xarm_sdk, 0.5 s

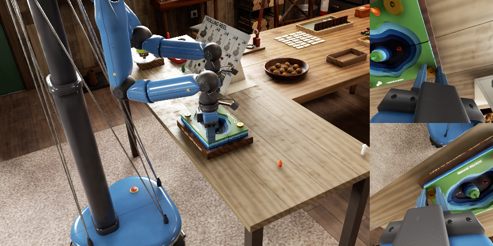R 294 -417 77, 0 0 -100, 36 93 0, 23. L 430 -205 78, 0 0 -100, 45 89 0, 25. Base. Camera -193 -1357 830, 32 78 -54, 90 -43 -8
right.set_servo_cartesian([294.3, -417.3, 77.4, 179.8, 0.1, 159.1])
right.set_gripper_position(209)
left.set_servo_cartesian([430.1, -205.3, 78.0, -180.0, -0.1, 153.0])
left.set_gripper_position(224)
base.move(0.0, 0.0, 0.0)

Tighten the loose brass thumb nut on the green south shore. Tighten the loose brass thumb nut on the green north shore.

right.set_servo_cartesian([293.5, -417.7, 78.1, 179.8, 0.1, 148.6])
right.set_gripper_position(345)
left.set_servo_cartesian([431.3, -205.3, 78.4, -180.1, 0.1, 142.4])
left.set_gripper_position(360)
base.move(-0.1, -0.1, 0.0)
